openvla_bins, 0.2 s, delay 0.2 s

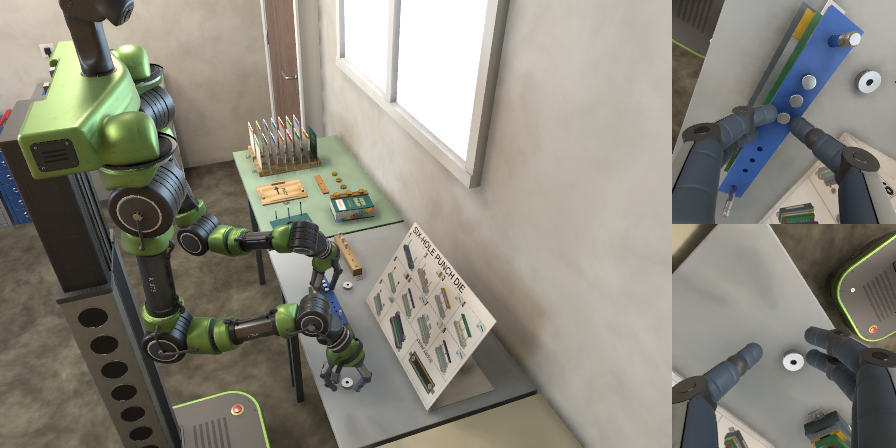R 25 394 1256, 2 82 57, -97 -11 20, 38, tips 0 -28 145, 12 27 146, -12 27 146. L -22 189 1515, 5 82 57, 71 -43 55, 20, tips 0 14 146, 12 -15 145, -12 -31 147. Base. Camera 1935, -2 -82 -57

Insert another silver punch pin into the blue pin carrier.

128 128 128 128 128 128 77 128 128 128 128 128 128 128 128 128 133 108 141 129 131 131 86 128 127 128 128 128 128 128 131 128 128 128 128
